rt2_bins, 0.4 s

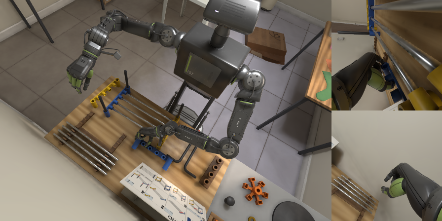R 498 -361 403, 42 0 -91, 89 18 42, 7, tips 15 31 125, 16 63 125, 6 43 74, -10 40 66, -22 39 59. L 457 -93 50, 68 -3 -73, 9 100 4, 36, tips 17 -13 124, 14 -86 125, 7 -44 65, -10 -41 58, -21 -38 54. Base. Camera 682 95 1037, -43 -17 -89, -55 83 11

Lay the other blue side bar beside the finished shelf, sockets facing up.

0 128 128 128 128 128 128 237 128 128 128 128 128 128 128 128 128 128 128 128 128 128 128 128 128 113 130 133 129 198 128 128 128 128 128 128 128 128 128 128 128 128 128 128 128 128 128 128
